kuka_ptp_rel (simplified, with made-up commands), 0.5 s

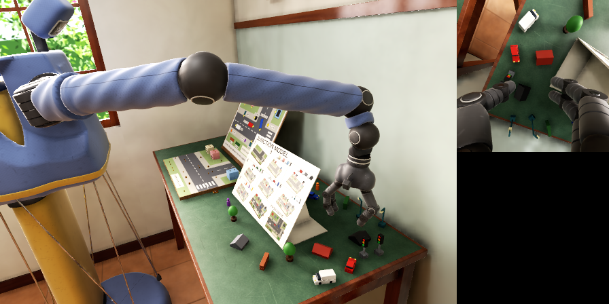R joints 101 41 -130 49 -74 31 -21, 905 -643 139, -9 6 -99, -49 87 9, 66, tips 0 -45 177, 15 44 178, -15 44 178. Torso joints 764. Base. Camera 383 -1256 702, 23 89 -39, 95 -29 -10

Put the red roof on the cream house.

PTP_REL {A1 -1.19, A2 11.21, A3 5.56, A4 20.65, A5 6.29, A6 -15.87, A7 3.92}
GRIP(66.9)
SET_torso({t1 -0.9})
